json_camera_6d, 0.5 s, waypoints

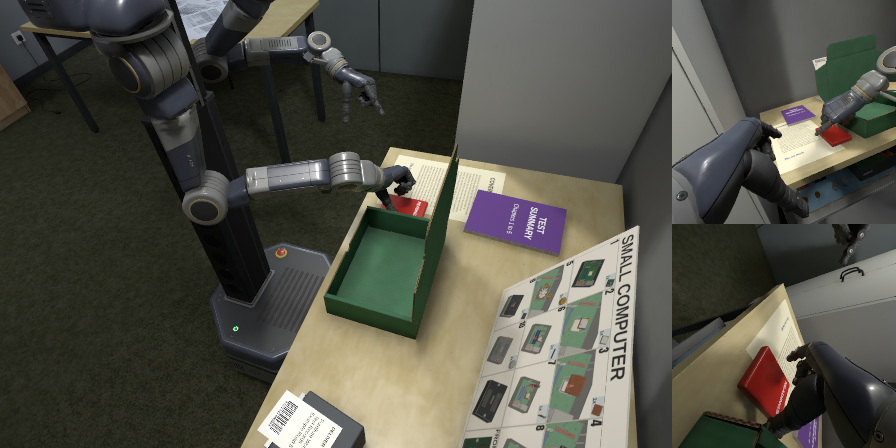R 168 -54 1069, 58 65 48, 34 -73 59, 70, tips 15 -11 123, 15 104 124, 6 44 74, -10 40 66, -21 39 59. L 75 -295 1169, 19 96 20, -82 4 57, 71, tips 15 12 123, 15 -104 124, 6 -44 75, -10 -40 67, -21 -39 59. Base. Camera 786, -9 -68 -73
{"right": {"position": [0.168, -0.054, 1.069], "rotation": [-0.740, 0.181, 0.648, 0.337, -0.734, 0.590], "gripper": 0.070, "thumb": [0.015, -0.011, 0.123], "index": [0.015, 0.104, 0.124], "middle": [0.006, 0.044, 0.074], "ring": [-0.010, 0.040, 0.066], "little": [-0.021, 0.039, 0.059]}, "left": {"position": [0.075, -0.295, 1.169], "rotation": [-0.543, 0.276, -0.793, -0.817, 0.043, 0.575], "gripper": 0.071, "thumb": [0.015, 0.012, 0.123], "index": [0.015, -0.104, 0.124], "middle": [0.006, -0.044, 0.075], "ring": [-0.010, -0.040, 0.067], "little": [-0.021, -0.039, 0.059]}, "base": [0.000, 0.000, 0.000]}

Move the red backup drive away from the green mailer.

{"right": {"position": [0.169, -0.044, 1.079], "rotation": [-0.740, 0.181, 0.648, 0.337, -0.733, 0.591], "gripper": 0.068, "thumb": [0.015, -0.007, 0.124], "index": [0.015, 0.100, 0.125], "middle": [0.006, 0.044, 0.074], "ring": [-0.010, 0.040, 0.067], "little": [-0.022, 0.039, 0.059]}, "left": {"position": [0.075, -0.296, 1.169], "rotation": [-0.544, 0.276, -0.793, -0.817, 0.043, 0.575], "gripper": 0.071, "thumb": [0.015, 0.012, 0.123], "index": [0.015, -0.106, 0.124], "middle": [0.006, -0.044, 0.075], "ring": [-0.010, -0.040, 0.066], "little": [-0.021, -0.039, 0.060]}, "base": [0.000, 0.000, 0.000]}
